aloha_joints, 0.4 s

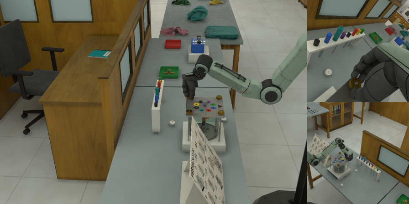R joints 33 23 96 -33 -98 52, 515 -403 233, 0 -1 -100, -11 -99 1, 19, tips 14 35 148, 31 73 150, 9 74 150, -13 52 67. Torso joints 757. Base. Camera 1325 1107 1151, -32 -81 -49, -92 39 -3
[0.574, 0.397, 1.675, -0.579, -1.713, 0.914, 0.16, 0.014, 0.035, 0.148, 0.031, 0.073, 0.150, 0.009, 0.074, 0.150, -0.013, 0.052, 0.067, 0.757, 0.000, 0.000, 0.000]

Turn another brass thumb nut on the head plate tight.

[0.552, 0.445, 1.594, -0.642, -1.784, 1.069, 0.02, 0.029, 0.070, 0.135, 0.028, 0.057, 0.144, 0.007, 0.057, 0.142, -0.013, 0.052, 0.068, 0.758, 0.000, 0.000, 0.000]
